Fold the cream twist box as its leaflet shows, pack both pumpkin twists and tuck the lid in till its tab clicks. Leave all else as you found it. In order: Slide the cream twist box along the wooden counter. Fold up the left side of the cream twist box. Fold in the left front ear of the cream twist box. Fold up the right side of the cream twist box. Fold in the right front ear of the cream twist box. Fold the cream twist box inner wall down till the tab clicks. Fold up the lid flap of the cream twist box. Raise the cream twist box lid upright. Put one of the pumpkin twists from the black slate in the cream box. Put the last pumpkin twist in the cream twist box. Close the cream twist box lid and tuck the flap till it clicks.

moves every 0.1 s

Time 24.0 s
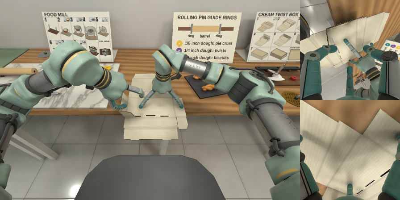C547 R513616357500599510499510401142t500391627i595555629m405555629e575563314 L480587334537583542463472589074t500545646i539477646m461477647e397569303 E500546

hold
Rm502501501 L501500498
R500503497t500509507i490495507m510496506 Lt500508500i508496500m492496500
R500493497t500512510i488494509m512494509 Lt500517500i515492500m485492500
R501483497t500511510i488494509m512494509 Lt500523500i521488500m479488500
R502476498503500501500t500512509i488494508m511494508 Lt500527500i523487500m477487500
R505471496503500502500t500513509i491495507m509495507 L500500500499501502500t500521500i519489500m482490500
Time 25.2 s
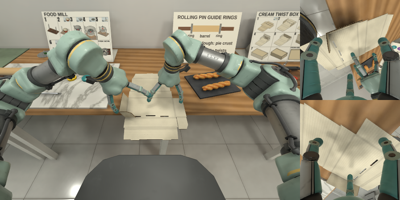C547 R517601353491598516500516401142t500421647i570541646m430541646e585558311 L479587337531589533469476592142t500583647i571459647m429459646e398564305 E500546

R520491486503498511500i489494500m511493500 L495501510492505510500
R520493486503498510500t500504500i490495500m510494500 L495502509492505510500
R520493486504498511500t500507500i491495500m509495500 L495502509491505511500
R520493486504498510500t500509500i490494500m510494500 L495501509491505511500
R519493486504498511500t500509500i490494500m510494500 L495502509491505511500
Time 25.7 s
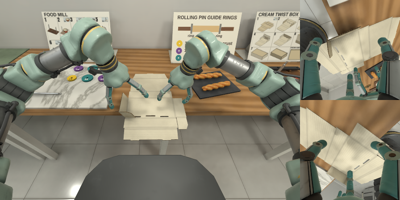C547 R525598348477595520500521402115t500431647i555532647m445532647e598564304 L476588341520596520479484596142t500582647i571459647m429459646e402556307 E500546

R519493486503498511500t500508500i491494500m510494500 L496502509492505510500
R519494485503498511500t500508500i490494500m510494500 L495502509492505510500
R519494485503498510500t500508500i490494500m510495500 L495502510492505510500
R519493486504498510500t500509500i496498500m504498500 L495502510492505511500
R520493486504498510500t500509500i496498500m504498500 L496503510492504511500
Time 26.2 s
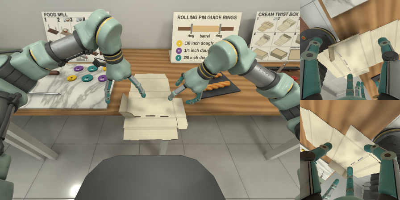C547 R532595343463590524499526403085t500443647i541524647m459524647e610570295 L474589345507599508487493599142t500582647i571459647m429459646e407548310 E500546

R519493486504498511500t500509500 L497503510492505511500
R519494486503497511500t500509500 L497504510491505510500
R519494486503497511500t500504499i490494498m510494498 L498505510491505510500
R519494486503498511500t500502500i499500500m501500500 L499506511491505510500
R519493486504498511500t500501500m499501500 L502510512492504510500
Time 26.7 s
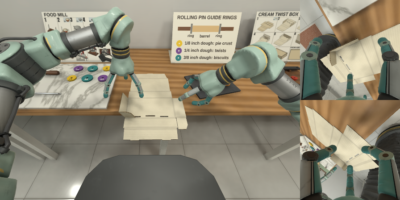C547 R539592338449582527498530405068t500454647i535520646m465520646e620575283 L472591349492600496494504600142t500582647i571459647m429459646e416541313 E500546

R519493486504498511500 L506513514493504509500
R519493486504498511500 L512519514494504507500
R518494486504498510500i501500500 L518522515
R515495488503498509500 L519521511
L513515506500500501500
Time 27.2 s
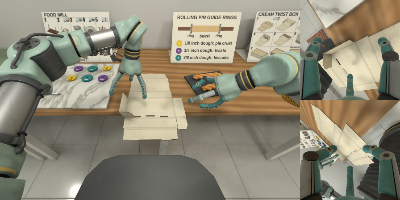C547 R546589334438572530496535406073t500455647i538522647m462523646e628578270 L477597355483598489498511599142t500582647i571459647m429459646e430541316 E500546

hold
R500499498
hold
hold
hold
hold
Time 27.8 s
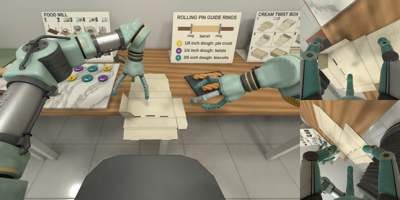C547 R547589333435571529496535406073t500455647i538522647m462523646e630578268 L479599356482598489498511599142t500582647i571459647m429459646e432542317 E500546

R499501497
hold
hold
hold
hold
L499510497
